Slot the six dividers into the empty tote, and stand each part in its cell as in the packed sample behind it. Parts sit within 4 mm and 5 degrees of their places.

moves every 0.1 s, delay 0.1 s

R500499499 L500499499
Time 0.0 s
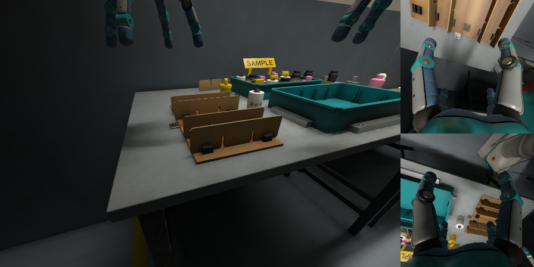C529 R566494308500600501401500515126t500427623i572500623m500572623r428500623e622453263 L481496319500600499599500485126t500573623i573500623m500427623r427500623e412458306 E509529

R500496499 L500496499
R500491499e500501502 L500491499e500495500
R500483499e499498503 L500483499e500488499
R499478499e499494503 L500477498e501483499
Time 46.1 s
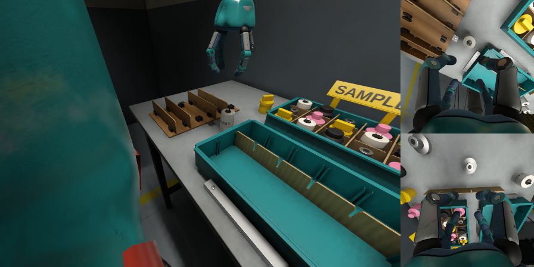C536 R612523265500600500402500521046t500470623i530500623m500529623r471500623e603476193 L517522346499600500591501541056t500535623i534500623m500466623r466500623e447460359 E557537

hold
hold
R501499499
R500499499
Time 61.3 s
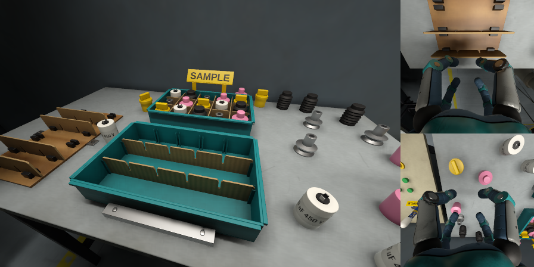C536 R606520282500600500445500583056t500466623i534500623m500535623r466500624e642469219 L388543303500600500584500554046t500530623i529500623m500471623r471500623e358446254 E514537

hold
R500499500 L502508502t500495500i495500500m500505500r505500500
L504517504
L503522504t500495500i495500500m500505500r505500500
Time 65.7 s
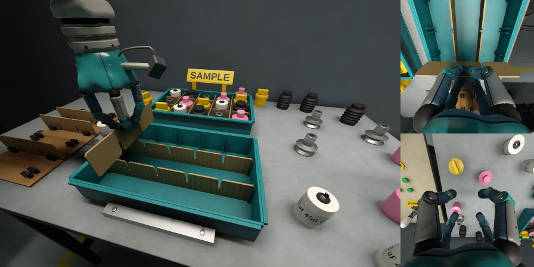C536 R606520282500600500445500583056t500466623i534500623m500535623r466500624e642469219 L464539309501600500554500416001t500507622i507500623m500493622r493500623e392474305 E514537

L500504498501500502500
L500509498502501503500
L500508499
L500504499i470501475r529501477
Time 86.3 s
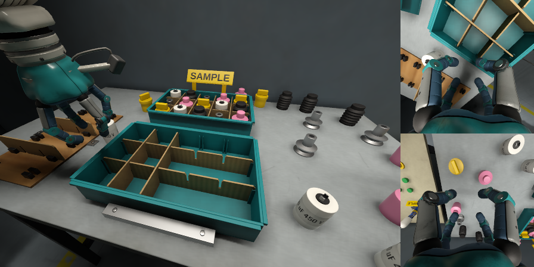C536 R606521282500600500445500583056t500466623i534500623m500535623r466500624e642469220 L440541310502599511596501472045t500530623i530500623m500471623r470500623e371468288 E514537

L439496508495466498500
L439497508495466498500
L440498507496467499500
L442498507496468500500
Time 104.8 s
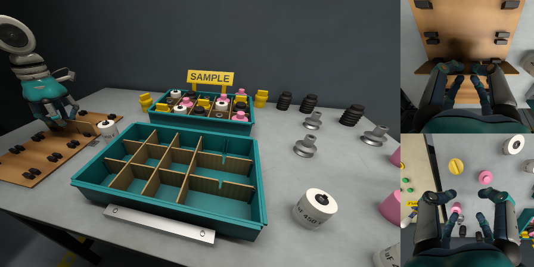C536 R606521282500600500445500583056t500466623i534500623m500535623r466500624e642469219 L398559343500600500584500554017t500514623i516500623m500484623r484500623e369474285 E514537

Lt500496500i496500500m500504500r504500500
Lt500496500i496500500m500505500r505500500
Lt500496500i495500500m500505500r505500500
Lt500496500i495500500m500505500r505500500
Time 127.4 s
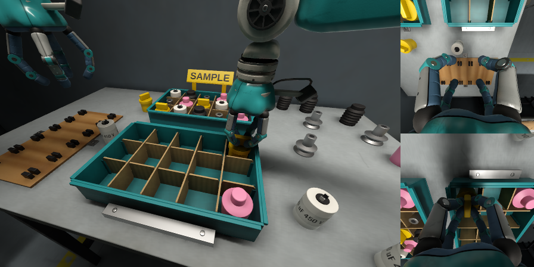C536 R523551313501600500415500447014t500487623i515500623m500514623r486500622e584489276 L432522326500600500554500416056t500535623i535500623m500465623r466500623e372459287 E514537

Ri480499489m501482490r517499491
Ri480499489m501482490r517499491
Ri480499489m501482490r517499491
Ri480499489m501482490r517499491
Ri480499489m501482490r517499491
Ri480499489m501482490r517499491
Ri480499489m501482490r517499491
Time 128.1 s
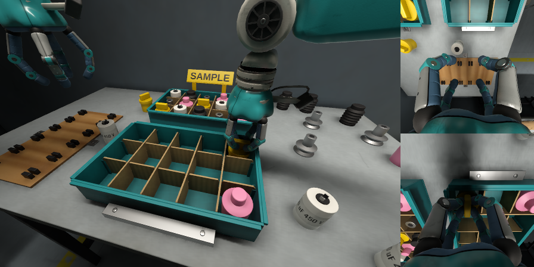C536 R523552313501600500415500447014t500487623i515500623m500514623r486500622e584489276 L432522326500600500554500416056t500535623i535500623m500465623r466500623e372459287 E514537

Rt500511495i485499492m501486493r513499494
R499499499t500504498i495500498m500495498r504500498
Rt500499500i501500500m500501500r499500500
R499500499t500498500i502500500m500502500r498500500
Rt500497500i503500500m500503500r497500500
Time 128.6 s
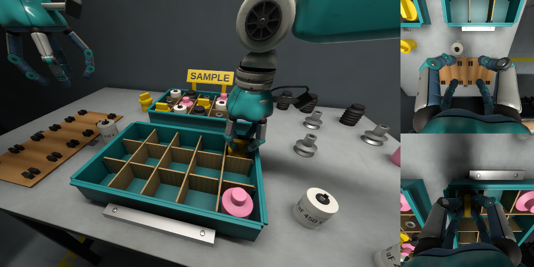C536 R523553313501600500415500447018t500485624i517500623m500516623r484500623e584489276 L432522326500600500554500416056t500535623i535500623m500465623r466500623e372459287 E514537

R500500499t500496499i504500499m500504499r496500499
Rt500494500i505500500m500505500r494500500
Rt500496500i503500500m500503500r496500500
Ri501500500r498500501
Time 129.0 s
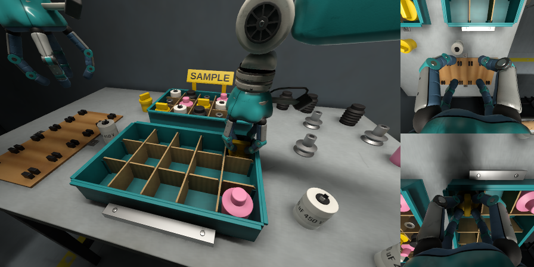C536 R523553313501600500415500447028t500479623i521500623m500521623r479500623e584490276 L432522326500600500554500416056t500535623i535500623m500465623r466500623e372459287 E514537

R500496499t500496500i503500500m500504500r496500501e500495501
R501487498t500488500i512500500m500512500r488500500
R505477494t500480500i520500500m500520500r480500500
R517474481500499500500t500476500i525500500m500525500r475500500
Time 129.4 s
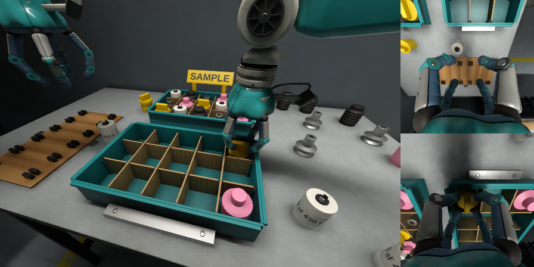C536 R524549312501600500415501447050t500467624i531500623m500531623r469500623e586487276 L432522326500600500554500416056t500535623i535500623m500465623r466500623e372459287 E514537

R530476467500497500500t500477500i525500500m500525500r476500500
R538483458500496500500
R542490454500496500500
R543495452500496500500
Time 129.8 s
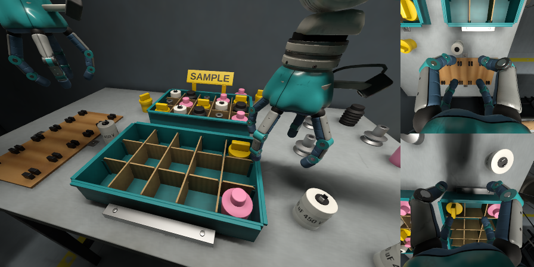C536 R539541296501600501418501442096t500445624i555500624m500554624r446500623e606483269 L432522326500600500554500416056t500535623i535500623m500465623r466500623e372459287 E514537

R542497452499495500500
R542498452499495500500r499500500
R541500454499496500500
R536502459500497500500
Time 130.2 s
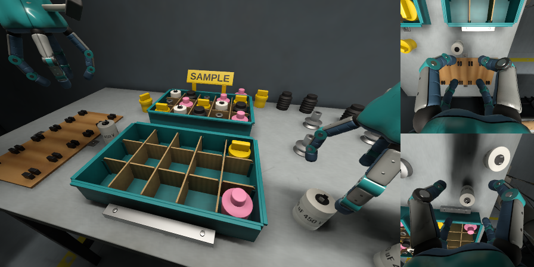C536 R558541276500600501422501437097t500445624i556500623m500555623r445500623e625481252 L432522326500600500554500416056t500535623i535500623m500465623r466500623e372459287 E514537

R530504466500497500500
R522505474
R515506482499499500500
R508505490
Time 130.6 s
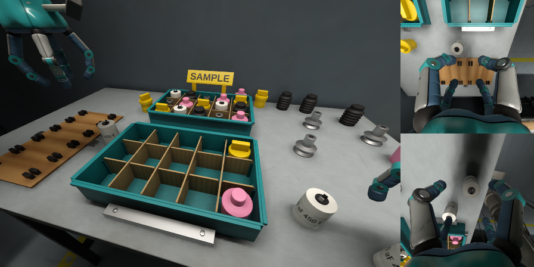C536 R568544264500600501424500435097t500445624i556500623m500555623r445500623e635479239 L432522326500600500554500416056t500535623i535500623m500465623r466500623e372459287 E514537

R503504496
hold
hold
hold
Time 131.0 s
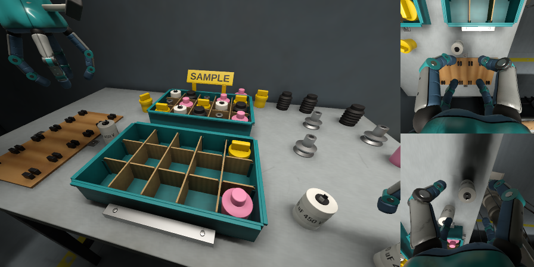C536 R569545263500600500424500435097t500445624i556500623m500555623r445500623e635479238 L432522326500600500554500416056t500535623i535500623m500465623r466500623e372459287 E514537

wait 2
R500509500500499500500t500508500i492500500m500492500r508500500
R501518499t500512500i489500500m500489500r511500500
R501521499500499500500i489500500m500489500r511500500
R500518499t500506500i488500500m500488500r511500500
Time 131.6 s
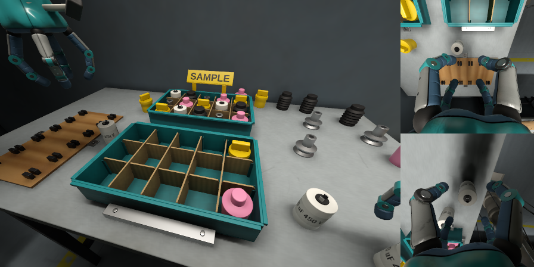C536 R569550263500600500425500434081t500454624i548500623m500548623r452500623e635483238 L432522326500600500554500416056t500535623i535500623m500465623r466500623e372459287 E514537

R500513499t500503500i488500500m500488500r512500500
R500508500t500504500i488500500m500488500r512500500
R500504500t500509500i488500500m500488500r512500500
Rt500512500i487500500m500487500r513500500
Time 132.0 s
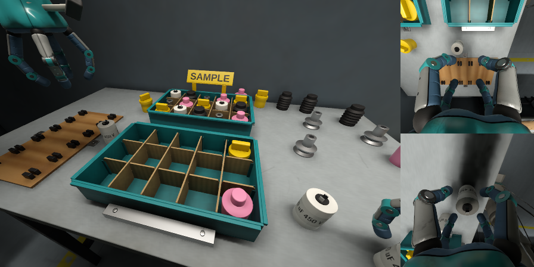C536 R569556263500600500425500434062t500459624i535500624m500534623r465500624e634486237 L432522326500600500554500416056t500535623i535500623m500465623r466500623e372459287 E514537

Rt500513500i488500500m500489500r512500500
Rt500513500i494500500m500494500r506500500
Rt500502499i497500499m500497499r503500499
Rt500504497i489500495m500490495r511500495
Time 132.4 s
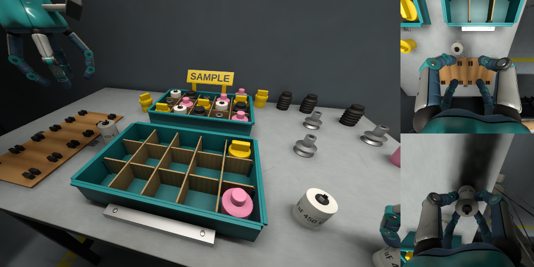C536 R569556263500600500425500434039t500473624i526500624m500525624r474500624e634486237 L432522326500600500554500416056t500535623i535500623m500465623r466500623e372459287 E514537

Rt500510495i480500491m500480491r520500491
R499497499t500515493i474500487m500475487r526500487
R499487499m500477488
R499476500
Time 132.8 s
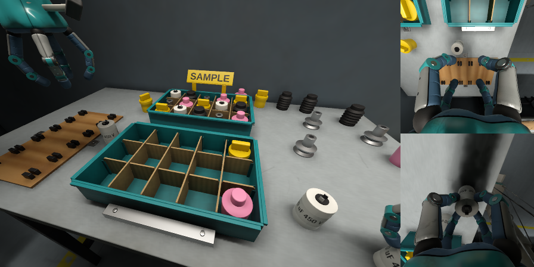C536 R569555263500600500425500434036t500474622i525500623m500523623r476500623e634485237 L432522326500600500554500416056t500535623i535500623m500465623r466500623e372459287 E514537

R494463503e500477509
R486455508500501500500e493475519
R469461518500502500500e478487537
R453475527500503500500e462500552
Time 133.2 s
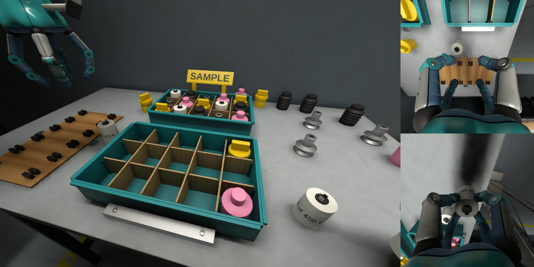C536 R565540266500600500424500435036t500474622i525500623m500523623r476500623e630477246 L432522326500600500554500416056t500535623i535500623m500465623r466500623e372459287 E514537

R444485532500504500500e454504555
R443490532500505500500
R443494531500505500500
R443496532501505500500
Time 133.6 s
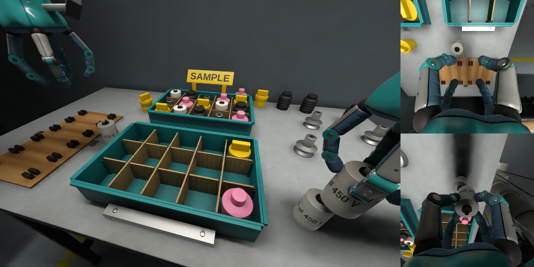C536 R541534279500600500420500440036t500474622i525500623m500523623r476500623e609479268 L432522326500600500554500416056t500535623i535500623m500465623r466500623e372459287 E514537

R444497532501504500500
R445498531500504500500
R450499528500504500500
R457501524501503501500
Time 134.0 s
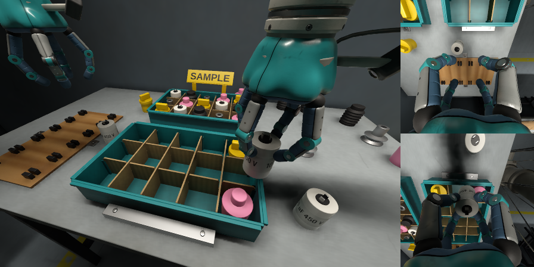C536 R517533293501600499417500445036t500474622i525500623m500523623r476500623e584479278 L432522326499600500554500416056t500535623i535500623m500465623r466500623e372459287 E514537

R468504518501502501500
R478505512
R488505506
R495503502
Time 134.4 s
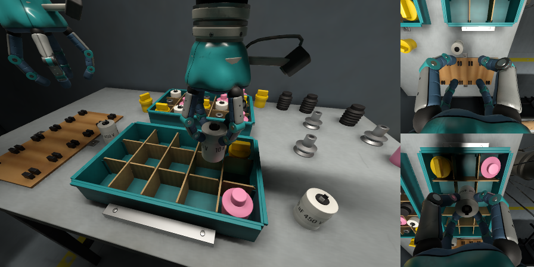C536 R505535300500600500415500447036t500474622i525500623m500523623r476500623e574480280 L432522326500600500554500416056t500535623i535500623m500465623r466500623e372459287 E514537

R499501500
hold
hold
hold
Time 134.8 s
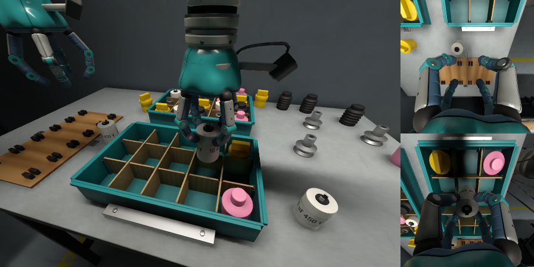C536 R504536301500600500415500447036t500474622i525500623m500523623r476500623e572481280 L432522326500600500554500416056t500535623i535500623m500465623r466500623e372459287 E514537

hold
R500511499
R499524499
R499533498
R500534498
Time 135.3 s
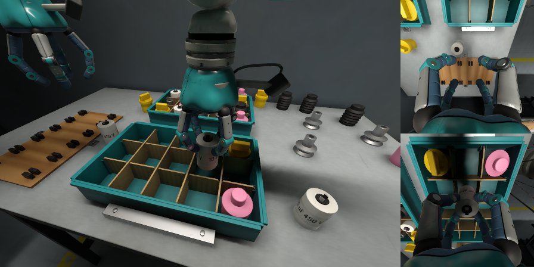C536 R503546301500600500415500447036t500474622i525500623m500523623r476500623e572486279 L432522326500600500554500416056t500535623i535500623m500465623r466500623e372459287 E514537

R500527499
R500516499
R500507499
hold
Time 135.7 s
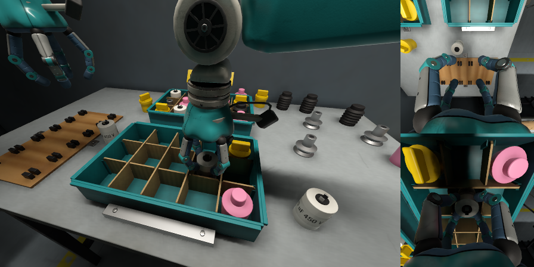C536 R504555301500600500415500447036t500474622i525500623m500523623r476500623e571491278 L432522326500600500554500416056t500535623i535500623m500465623r466500623e372459287 E514537

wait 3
Rt500506498i487500495m500488495r513500495
R500499500t500499500i499500500m500499500r501500500
R500500500t500499500i501500500m500501500r499500500
R499500499t500498500i502500500m500502500r498500500
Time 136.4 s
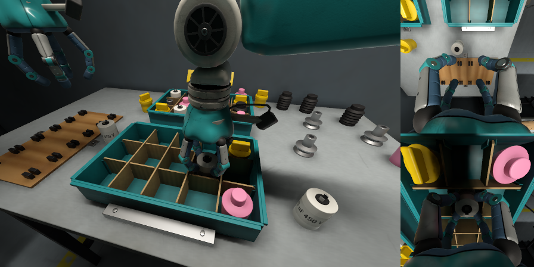C536 R504555301500600500415500447039t500472622i526500624m500525623r474500624e571491278 L432522326500600500554500416056t500535623i535500623m500465623r466500623e372459287 E514537

hold
R500499499
Rt500501500
Rt500502500
hold
R500497499t500498500i504500500m500504500r496500500
R501486499t500487500i513500500m500514500r486500500
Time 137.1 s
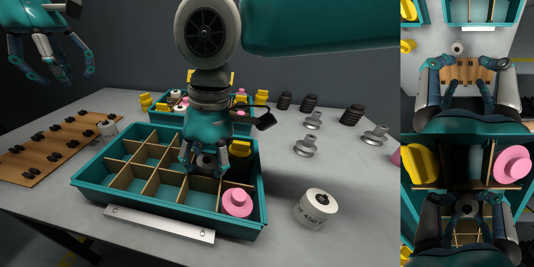C536 R503555301500600500415500447042t500472622i528500623m500527623r472500623e571491278 L432522326500600500554500416056t500535623i535500623m500465623r466500623e372459287 E514537

R505475500t500480500i519500500m500520500r480500500
R523472502t500484501e524481502
R543474504
R557481505t500498500
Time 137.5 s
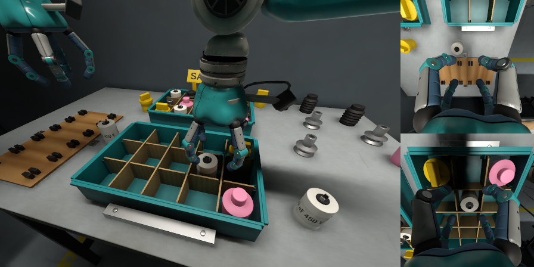C536 R513544302500600501415500447079t500453623i546500624m500545623r454500624e581484278 L432522326500600500554500416056t500535623i535500623m500465623r466500623e372459287 E514537

R562489505
R564495505
R565497505
R565498505
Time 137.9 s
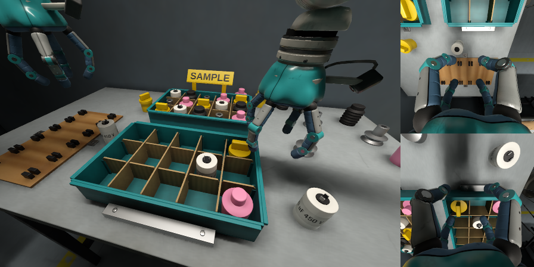C536 R541541305500600500415500447080t500453623i547500623m500547623r453500623e604481270 L432522326500600500554500416056t500535623i535500623m500465623r466500623e372459287 E514537

R564498505
R564498506
R564498506
R565498505e529490472
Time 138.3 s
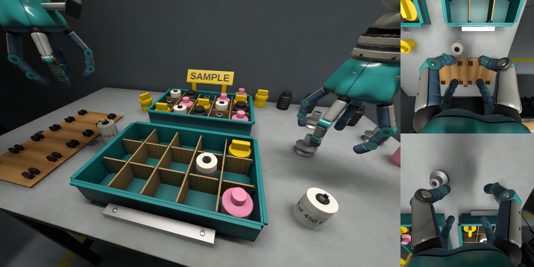C536 R569541308500600500415500447080t500453623i547500623m500547623r453500623e621478258 L432522326500600500554500416056t500535623i535500623m500465623r466500623e372459287 E514537

R564499505
R565498506
R564499505
R564499505
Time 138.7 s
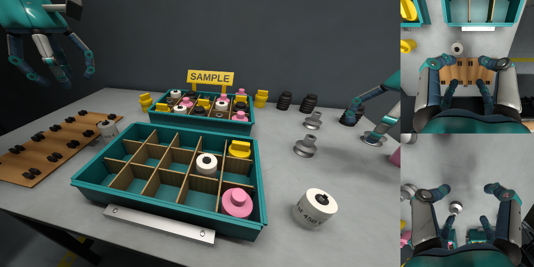C536 R597541310500600500415500447080t500453623i547500623m500547623r453500623e630476247 L432522326500600500554500416056t500535623i535500623m500465623r466500623e372459287 E514537

R562500505
R555501504
R546503504
R535505503
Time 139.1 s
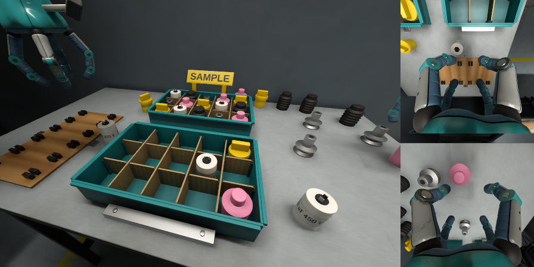C536 R618542312500600500415500447080t500453623i547500623m500547623r453500623e633475243 L432522326500600500554500416056t500535623i535500623m500465623r466500623e372459287 E514537

R524506502
R513505501
R505503500
R501501499
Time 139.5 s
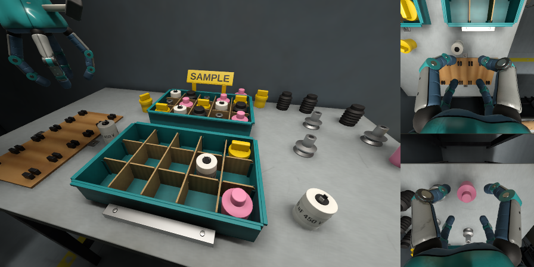C536 R628545314500600501415500447080t500453623i547500623m500547623r453500623e633477242 L432522326500600500554500416056t500535623i535500623m500465623r466500623e372459287 E514537

hold
hold
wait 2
R497507500500501500500t500509500i492500500m500491500r508500500e498501504
R495515501t500512500i488500500m500488500r512500500
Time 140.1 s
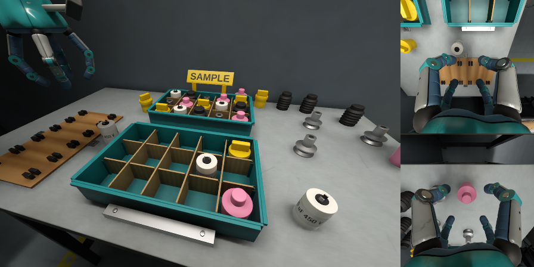C536 R628545314500600501415500447080t500453623i547500623m500546623r453500623e633478243 L432522326500600500554500416056t500535623i535500623m500465623r466500623e372459287 E514537

R496517501t500512500i488500500m500488500r512500500
R499516500t500512500i488500500m500488500r512500500
R499512499t500512500i487500500m500488500r513500500
R499506499t500512500i487500500m500488500r513500500
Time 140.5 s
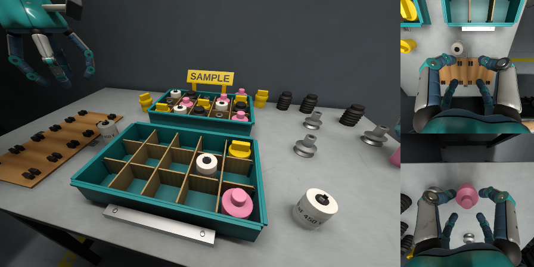C536 R627553314500600500415500448049t500469623i533500624m500532623r467500624e631481244 L432522326500600500554500416056t500535623i535500623m500465623r466500623e372459287 E514537

R500502499t500512500i487500500m500488500r513500500
Rt500512500i487500499m500488500r514500499
Rt500502499i496500498m500497499r504500498
Rt500506497i490500496m500490496r510500496
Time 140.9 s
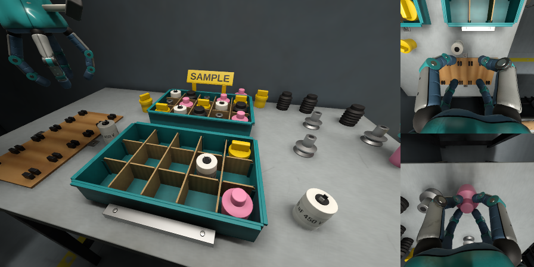C536 R627554314500600501415500448022t500484623i518500623m500519624r482500624e631482244 L432522326500600500554500416056t500535623i535500623m500465623r466500623e372459287 E514537

R499497500t500510494i484500492m500484492r515500492
R496488500t500514494i480500490m500480490r519500490
R490478500t500512494
R473473500
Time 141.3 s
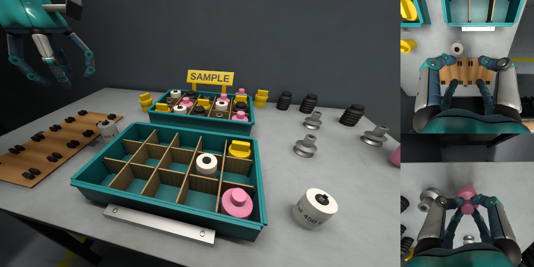C536 R625551314500600501415500448018t500485622i516500622m500517622r484500622e632480244 L432522326500600500554500416056t500535623i535500623m500465623r466500623e372459287 E514537

R454473501
R441479501
R435484501e488493519
R433488501
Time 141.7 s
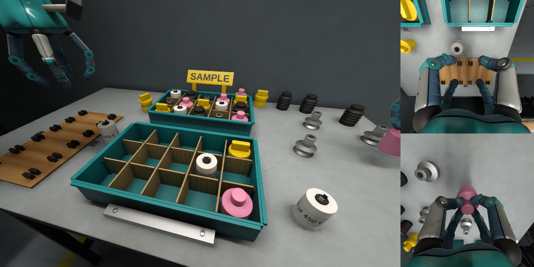C536 R605542315500600501415501448018t500485622i516500622m500517622r484500622e629476249 L432522326500600500554500416056t500535623i535500623m500465623r466500623e372459287 E514537

R432490501
R432491501
R432491501
R432491502
